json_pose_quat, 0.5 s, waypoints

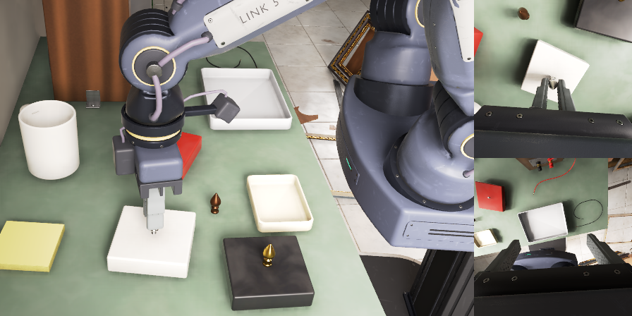R 433 -111 1115, 0 0 -100, 0 -100 0, 110. L 498 339 860, 0 0 -100, -29 96 0, 15. Camera 432 850 1320, -5 -81 -58, -100 0 9
{"right": {"position": [0.433, -0.111, 1.115], "rotation": [0.001, 1.000, 0.000, -0.001], "gripper": 0.110}, "left": {"position": [0.498, 0.339, 0.860], "rotation": [0.001, -0.145, 0.989, 0.001], "gripper": 0.015}}

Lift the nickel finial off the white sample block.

{"right": {"rotation": [0.000, 1.000, 0.000, -0.001]}, "left": {"position": [0.497, 0.338, 0.861], "rotation": [0.000, -0.668, 0.744, 0.001], "gripper": 0.012}}
